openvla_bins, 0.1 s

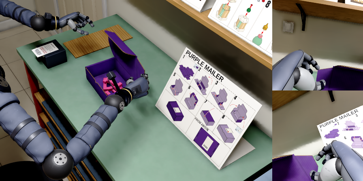R 4 -54 1545, -7 -32 95, 96 -28 -2, 17, tips 15 24 124, 15 69 125, 6 44 74, -10 40 66, -21 39 60. L -218 -284 1733, 82 54 18, -49 83 -28, 17, tips 15 -24 124, 15 -70 126, 6 -44 74, -10 -40 66, -22 -39 60. Base. Camera 1182, -1 -75 -67

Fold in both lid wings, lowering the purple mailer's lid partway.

130 126 129 128 128 128 46 128 128 128 128 128 128 128 128 128 128 128 128 128 128 128 136 126 138 115 136 131 46 128 128 128 128 128 128 128 128 128 128 128 128 128 128 128 128 128 128
